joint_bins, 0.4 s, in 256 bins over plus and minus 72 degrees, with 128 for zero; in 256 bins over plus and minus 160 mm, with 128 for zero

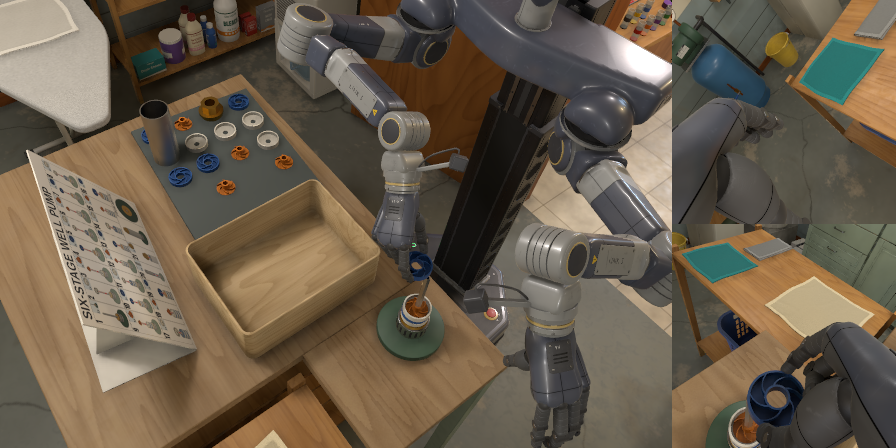R joints 10 109 -89 90 83 -54 77, 462 154 249, -15 40 -91, 94 35 0, 34, tips 15 14 124, 15 80 126, 7 45 63, -10 42 56, -22 41 51. L joints 52 101 -61 69 51 -109 64, 556 439 330, -1 0 -100, -50 -87 0, 96, tips 15 12 123, 21 -106 124, 4 -106 125, -13 -107 122, -28 -104 102. Torso joints 580. Base. Camera 965 438 1126, -42 -41 -81, -74 67 5

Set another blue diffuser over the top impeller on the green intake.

120 127 126 126 123 127 134 49 129 129 128 128 128 128 128 128 128 128 129 128 128 128 128 128 128 128 128 128 128 128 255 128 128 128 128 128 128 128 128 128 128 128 128 128 128 128 128 128 128 128
